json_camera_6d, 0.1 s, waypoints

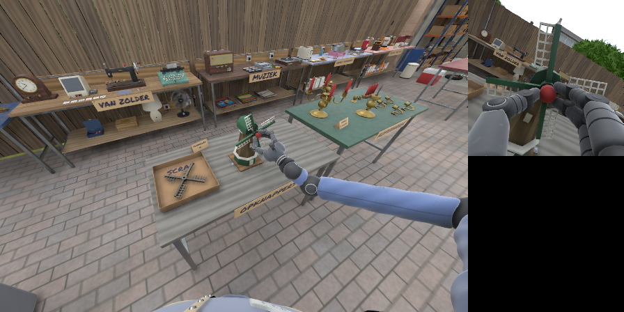R 134 -103 840, -46 -63 62, 81 -58 0, 20, tips 0 -21 176, 15 23 178, -15 20 177. Base. Camera 766, -1 -74 -68
{"arm": {"position": [0.134, -0.103, 0.840], "rotation": [-0.360, -0.506, -0.783, 0.812, -0.584, 0.004], "gripper": 0.020, "thumb": [0.000, -0.021, 0.176], "index": [0.015, 0.023, 0.178], "middle": [-0.015, 0.020, 0.177]}, "base": [0.000, 0.000, 0.000]}

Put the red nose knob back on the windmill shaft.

{"arm": {"position": [0.132, -0.105, 0.838], "rotation": [0.132, -0.743, -0.656, 0.892, -0.200, 0.406], "gripper": 0.006, "thumb": [0.000, -0.010, 0.172], "index": [0.015, 0.011, 0.174], "middle": [-0.015, 0.013, 0.176]}, "base": [0.000, 0.000, 0.001]}
